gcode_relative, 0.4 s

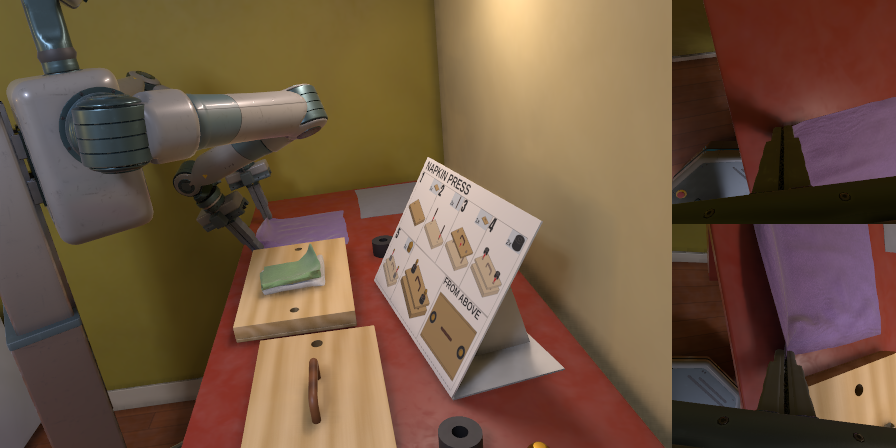R 397 109 25, 48 -9 -87, 59 -70 40, 2. L 530 320 24, 19 -12 -97, 83 -51 22, 2. Base. Camera -67 -1121 565, 47 81 -36, 83 -54 -14

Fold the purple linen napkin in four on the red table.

T1 G91 G1 X-0.1 Y0.5 Z-0.1 A0.0 B0.0 C0.0 S0.2
T2 G91 G1 X-0.3 Y-0.4 Z-5.0 A3.0 B4.8 C0.2 S0.0
